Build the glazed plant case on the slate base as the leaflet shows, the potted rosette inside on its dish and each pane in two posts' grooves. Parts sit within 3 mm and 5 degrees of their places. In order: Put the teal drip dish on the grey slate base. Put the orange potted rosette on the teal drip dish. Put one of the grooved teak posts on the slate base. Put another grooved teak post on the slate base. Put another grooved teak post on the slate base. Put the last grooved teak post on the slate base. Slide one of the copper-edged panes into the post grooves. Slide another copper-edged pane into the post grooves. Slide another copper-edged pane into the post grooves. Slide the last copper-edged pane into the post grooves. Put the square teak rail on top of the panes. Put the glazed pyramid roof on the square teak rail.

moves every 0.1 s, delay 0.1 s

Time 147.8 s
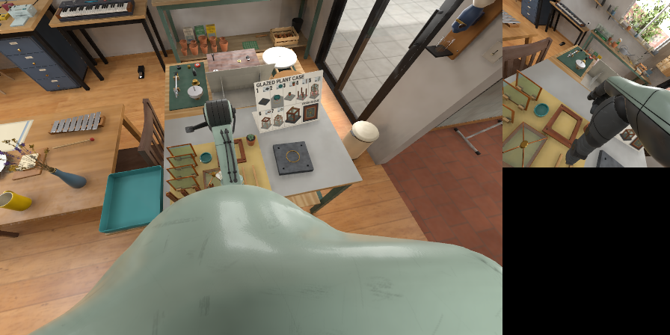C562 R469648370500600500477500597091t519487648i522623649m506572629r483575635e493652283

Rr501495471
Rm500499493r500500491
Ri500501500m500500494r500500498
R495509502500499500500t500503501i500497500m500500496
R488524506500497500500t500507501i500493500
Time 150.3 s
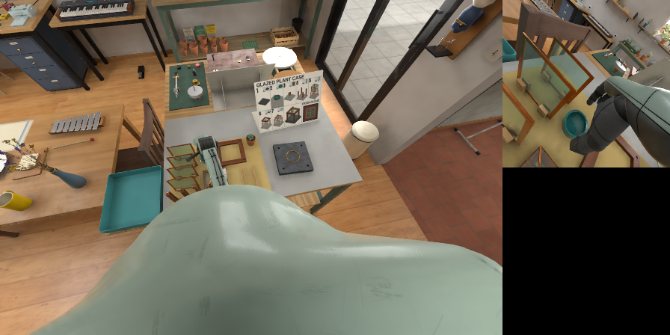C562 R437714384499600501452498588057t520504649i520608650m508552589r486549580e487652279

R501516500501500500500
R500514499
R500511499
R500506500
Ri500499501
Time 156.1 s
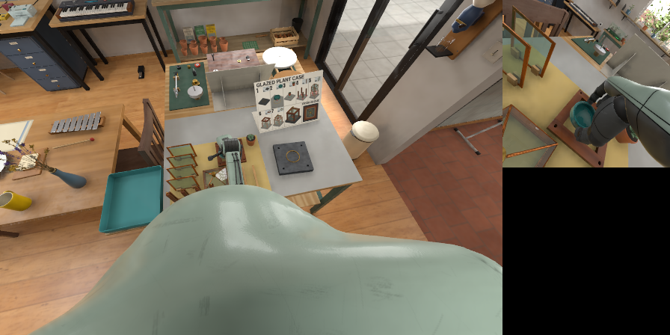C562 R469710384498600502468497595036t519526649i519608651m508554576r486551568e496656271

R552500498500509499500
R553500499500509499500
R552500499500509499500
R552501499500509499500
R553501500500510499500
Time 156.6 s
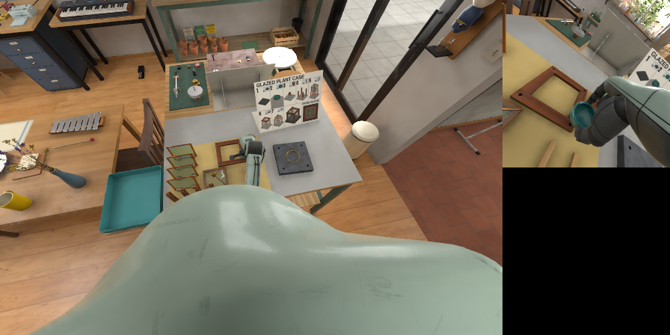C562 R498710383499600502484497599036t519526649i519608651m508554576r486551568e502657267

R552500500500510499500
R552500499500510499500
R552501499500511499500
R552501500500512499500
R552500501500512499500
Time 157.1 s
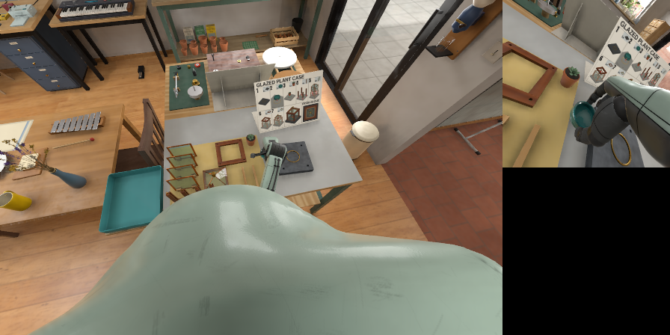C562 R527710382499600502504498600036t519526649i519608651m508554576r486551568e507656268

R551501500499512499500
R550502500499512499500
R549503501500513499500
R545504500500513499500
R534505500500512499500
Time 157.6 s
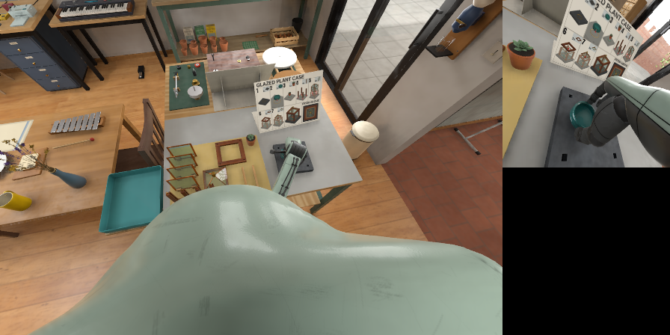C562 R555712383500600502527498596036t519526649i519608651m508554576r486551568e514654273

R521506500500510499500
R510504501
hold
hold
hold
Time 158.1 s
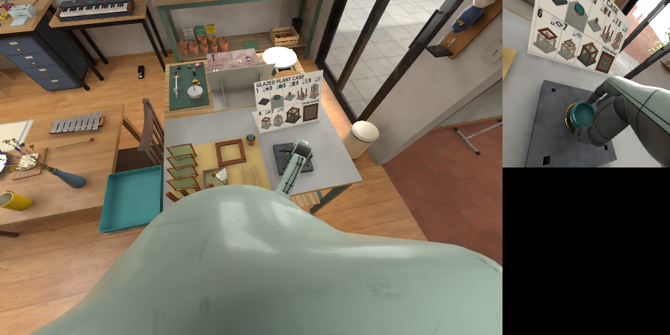C562 R564714383501600501537498593036t519526649i519608651m508554576r486551568e517653276

R499502500501500499500
R499504500
R499505499
R500505500
R500505500
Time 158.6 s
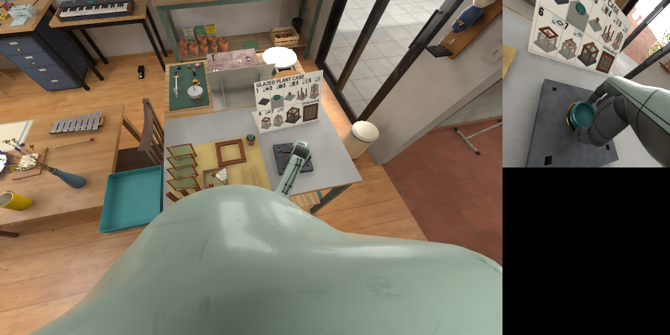C562 R563716383502600502537497593036t519526649i519608651m508554576r486551568e516653275

R500504500
hold
hold
Rt501507499i501493500r500501499
Rt500502500i500498500r500501500
Rt500499500i500501500r500499500
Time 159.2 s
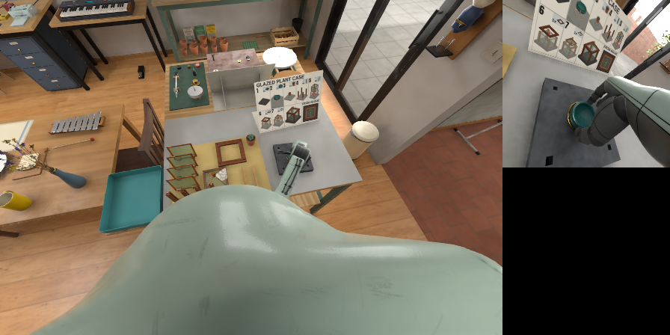C562 R563717383502600503537497593036t520525649i519608651m508554576r486551568e516653275

Rr500499501
Rt500499500i500501501
Rt500499500i500501500
Rt500497500i500502500
Rt500496500i500502500
hold
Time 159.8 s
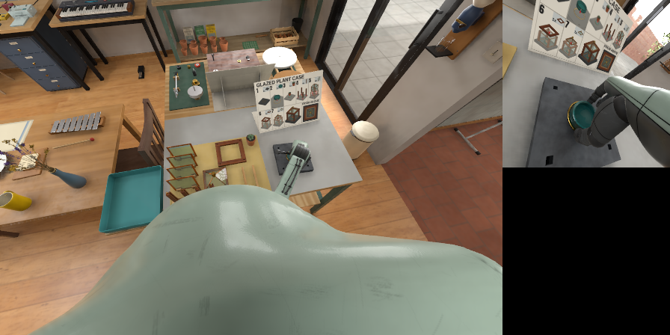C562 R563717383502600502537497593041t520522649i519612651m508554576r486551568e516653275

Rm500500501r500500501
Rt500494500m500499506r500498505
Rt500491500i500500499m500498509r500498507
Rt500488500m500499509r500498508
Ri500499499m500500507r500499506
Rr500500504
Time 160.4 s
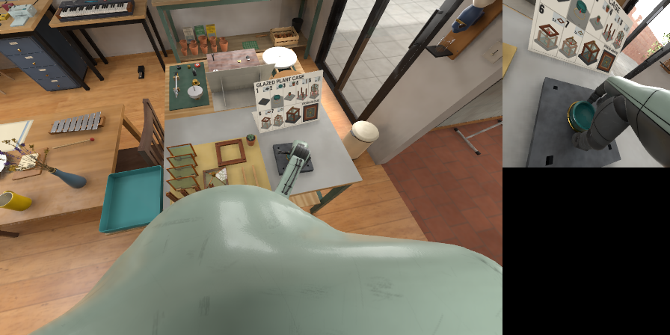C562 R563717383502600502537497593051t520512649i519612650m508552585r486548576e516653275

R499498500t500501500m500501503
R494487503i500496500
R487476506i500494500m500500501
R472480514500498500500
R457491520500495500500i500499500
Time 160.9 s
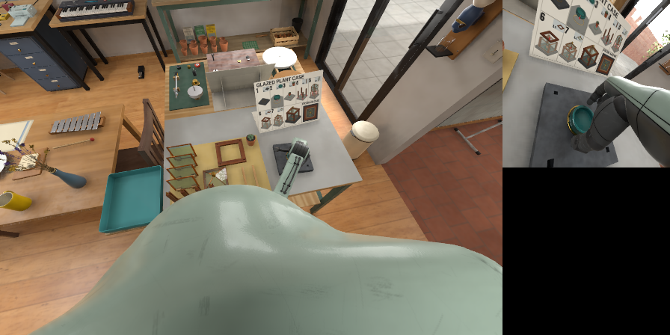C562 R560712384502600503538497593052t520509649i519608650m508553590r486548579e515653275

R451496524500492501500t500505500i500495500m500500498r500500499
R452496524500490501500t499500500i500498500m500500499r500500501
R453494524500489500500t500502500i500496500r501500500
R452492524500489500500t500497500i501500500m500500501r500500501
R452490524500489501500t500498500i500501500
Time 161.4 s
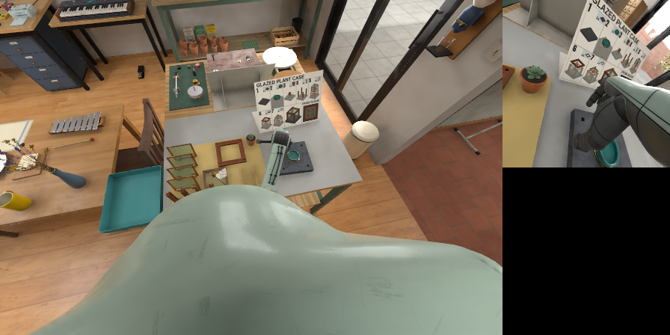C562 R536708396501600502523497597047t519511649i519603650m508552589r487548580e510652281

R453490523499490501500i500501500
R454489523500490501500
R457489522500492501500
R466493518500495501500
R475498513
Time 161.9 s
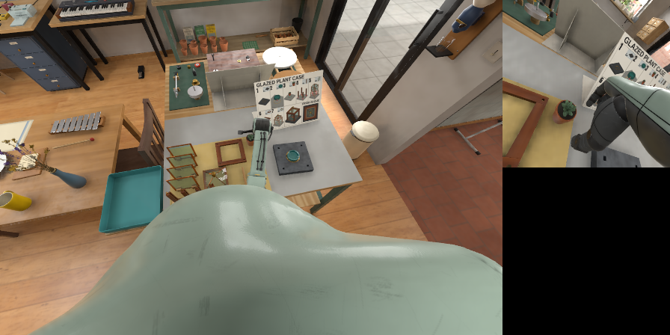C562 R510702409501600501505499600049t519509649i520603650m508552590r486548580e505648292

R487500506
hold
hold
hold
R500510500
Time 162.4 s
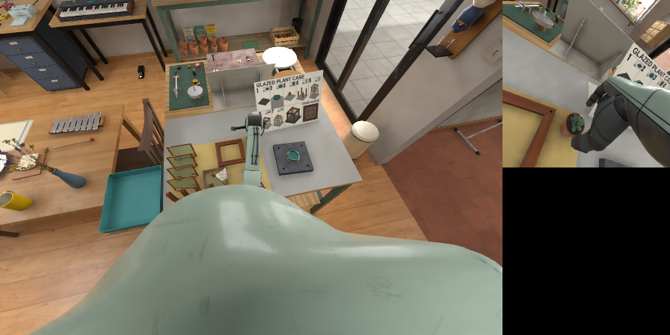C562 R503702413500600502503498600049t519509649i520603650m508553590r486548580e503646295

R500521500501499500500
R500525500
R500523500
R500519500
R500514500
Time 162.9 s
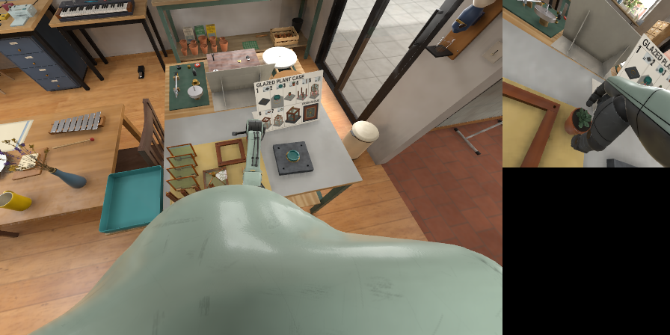C562 R503712412500600502502498600049t519509649i520603650m508553590r486548580e503646296

R500507500
R500502499
Rt500502500i500498500
Rt500505500i500495500
Ri500495500
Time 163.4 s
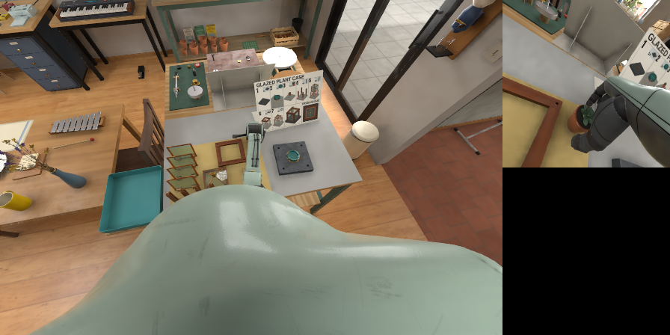C562 R503715413500600503502497600048t519510649i520602650m508552589r486548580e503646296

Rt500504500i500495500
Rt500504500i500495500
Rt500504500i500495500
Rt500504500i500495500
Rt500504500i500495500
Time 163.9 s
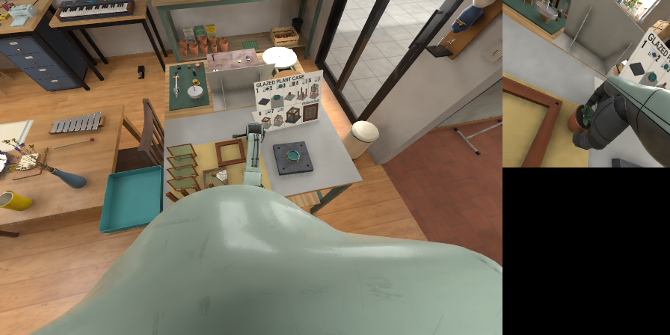C562 R503715413500600503502497600038t519516649i520595650m508553589r486548580e503646296

Rt500504500i500495500
Rt500504500i500501500
Rt500502500i500497500r500500499
Rt501507499i501492499m500500498r500500497
Rt501511498i501486498m500500496r500500496
Rt501512498
Rt501512498i502486498m500500496r500500497
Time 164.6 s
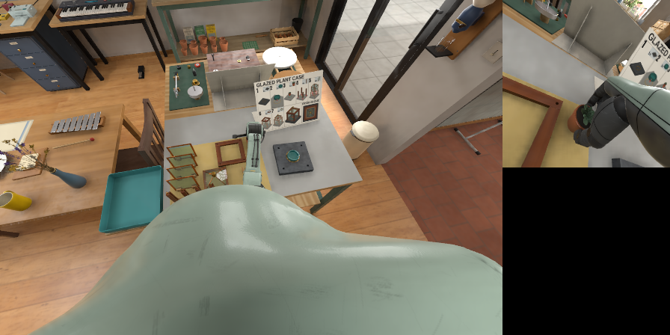C562 R503715412500600502502498600032t519521649i520591650m508553587r486549577e503646296

Ri502486498m500500496r500500497
Rm500500496r500500497
R500496501m500500496r500501497
R500492501m500500496r500501497
R500486501
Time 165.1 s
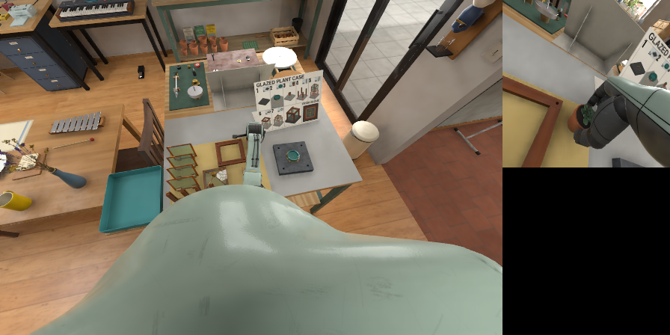C562 R503715412500600502502498600031t520521648i520590650m508553581r486549573e503646296

R500483500m500501497r500501497
R500481500
R500483500
R500490500m500501499r500501498
hold
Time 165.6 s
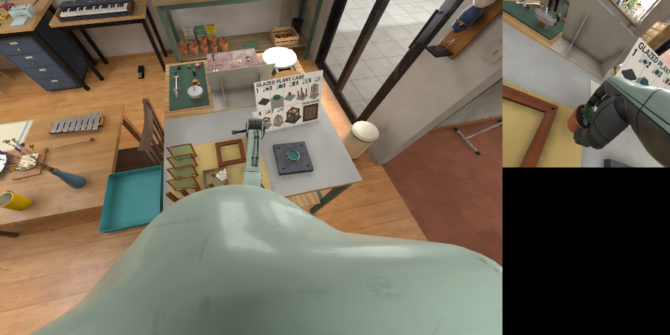C562 R503707413500600503502497600032t520521648i520590650m508554576r486550569e503646295

hold
R512493494500502500500
R526488487500503500500
R538491481500504500500
R544495479499504500500
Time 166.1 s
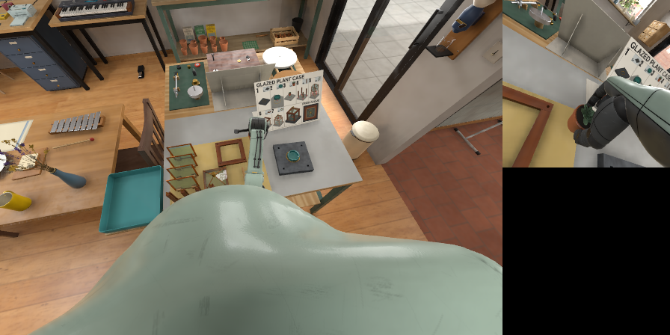C562 R509704410500600503505497600032t520521648i520590650m508555576r486551567e505648292

R547498478499505500500
R547498479500505500500
R546499479500506500500
R547498480500507500500
R547499479499508500500
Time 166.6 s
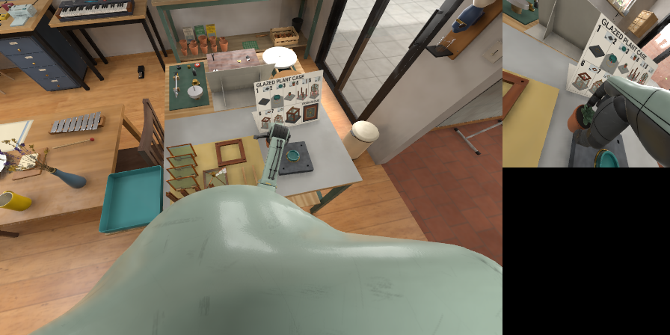C562 R534702398500600503514497599032t520521648i520590650m508555576r486551567e511651283

R547499480499508500500
R545500481500509500500
R541501483500510499500
R532504486500510499500
R521507491500508499500
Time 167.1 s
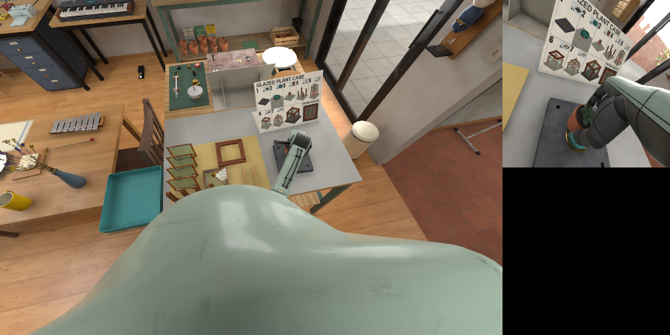C562 R559702387499600503530498595032t520521648i520590650m508555576r486551567e517652278

R510505496499505499500
hold
R500499500500500500500
hold
hold
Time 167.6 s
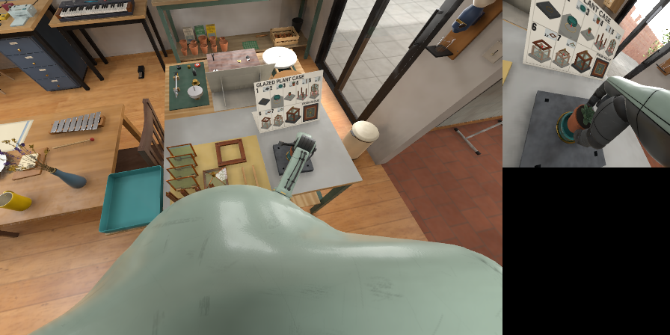C562 R565704385500600502538498593032t520521648i520590650m508555576r486551567e518652278

R499504500
R499508500500500499500
R499509500
R499508500t500513499
R500507500
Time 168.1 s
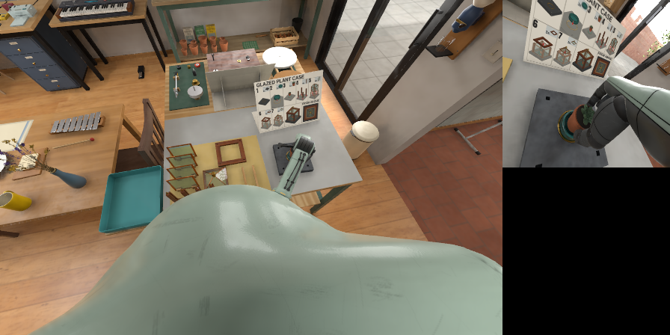C562 R565707385501600502538498593032t520521648i520590650m508555576r486551567e518652277

R500504500
R500501500501500500500
hold
hold
hold
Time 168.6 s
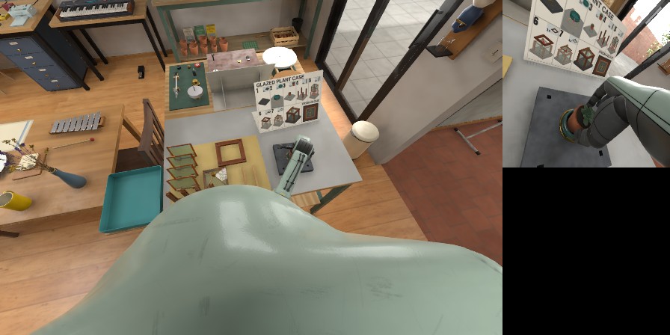C562 R565709385501600503538497593032t519521649i520590650m508555576r486551567e517652277

R500501500t500506499i501493499
Rt500499500i500499500
Ri500501500
hold
Rt500499500i500501500
Ri500501500
Rt500495500i500505500m500500501r500500501
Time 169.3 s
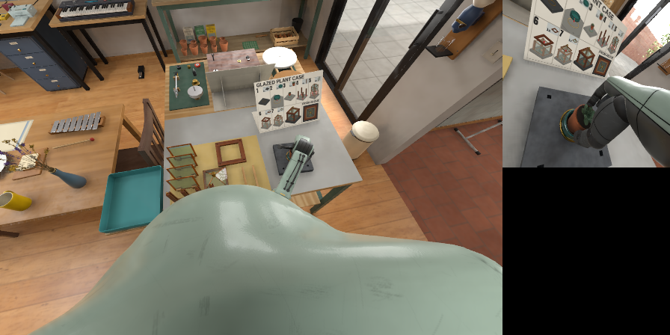C562 R565709385501600503538497593035t519519649i520592650m508555576r486551567e517652277

Rt500494500i500507500m500499506r500498506
Rm500500507
Rt501497500m500500507r500499506
Rt501499500m500500506r500499507
Rm500499505
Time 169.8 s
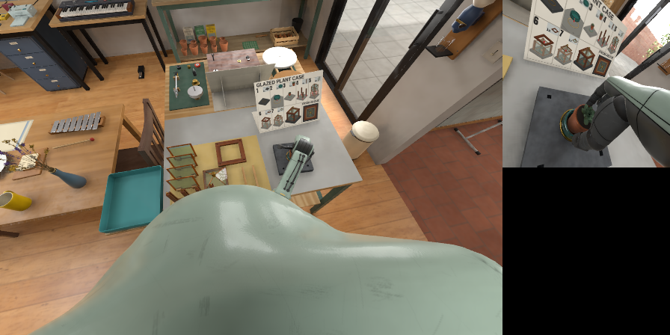C562 R565709385501600503538497593045t520512649i520599650m508554585r486549575e517652277

Rm500499505
Rm500499504r500500502
Rr500500501
Rm500500503
hold
R500492500
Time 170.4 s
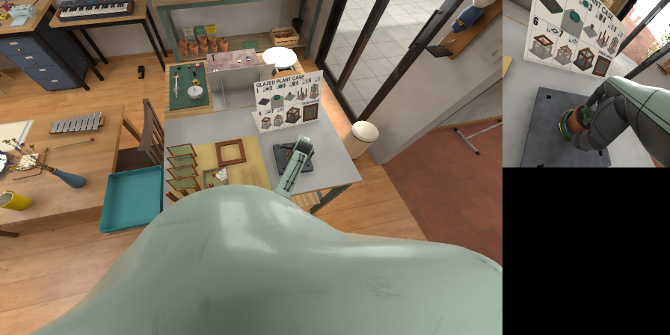C562 R565709385501600503538497593044t520512649i520599650m508552589r486548580e517652277

R500475500
R491467496499498499500t500504500i500496500m500500499
R474472487498496497500t500507500i500493500
R460482480498494496500t500510500i500490500
R452490476498494496500t500511500i500489500
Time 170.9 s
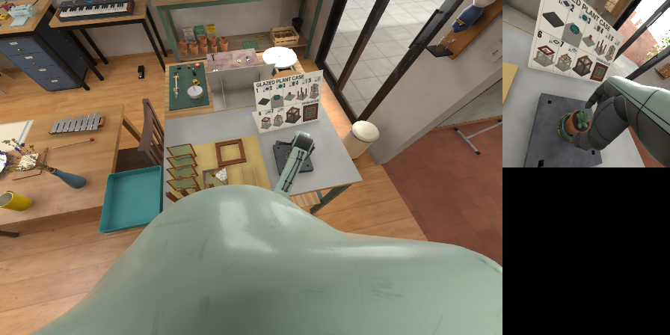C562 R559698382503600502535497594039t520516649i520596650m508552590r486548580e514654274

R450494475498494496500t500511500i501490500
R450496475497493495500i500495500
R450496474497492495500t500503500i500496500
R450495474498492495500t500499500i500499500
R450494474498492494500t500504499i500494499m500500499r500500499
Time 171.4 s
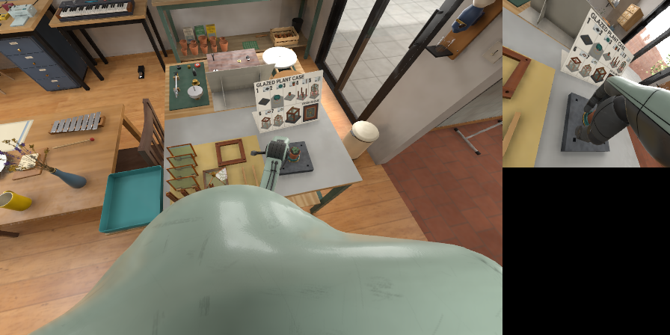C562 R534693369513599500523497597020t520529649i520584650m508552589r486548580e504658258

R450494474498492494500t500501500i500499500m500501500r501500500
R450494474498492494500t500505499i500495499m500500499r500500499
R451493474498491494500t500499500i500502500m500500501r500500501
R452493474498491494500
R454493475499491493500
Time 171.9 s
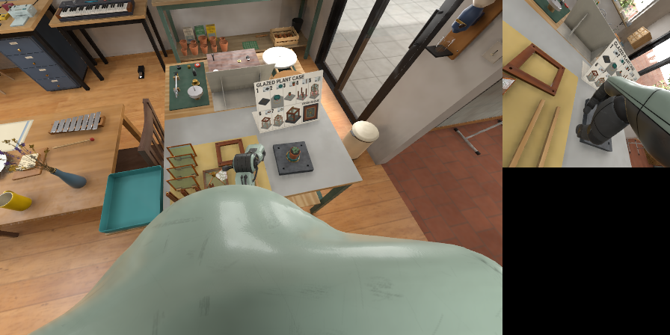C562 R507689355526597501507497600015t520532648i520580649m508552589r487548579e501659242

R455493476499491493500
R457493476499492494500
R458492477499492494500
R458492477499492494500
R458492476500492494500
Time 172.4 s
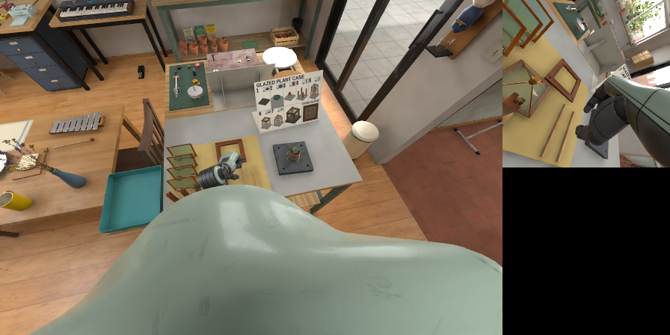C562 R484685342538592506491498600018t520530648i520582650m508552590r487548580e505659236

R458492476500492495500
R457492476499494496500
R461495478499497498500
R470499483499499499500
R482501490
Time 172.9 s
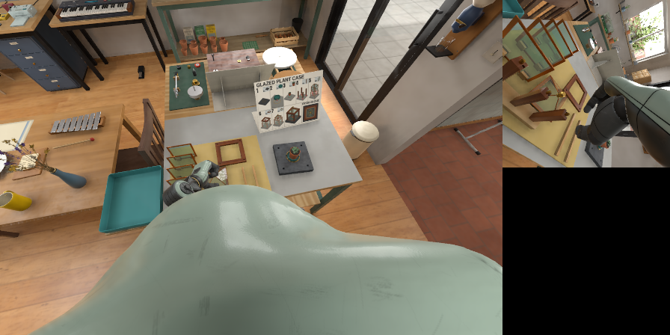C562 R462680330546588512480498598018t520530648i520582650m508552590r487548580e505659241

R492501496
hold
hold
R500501500
R499508500
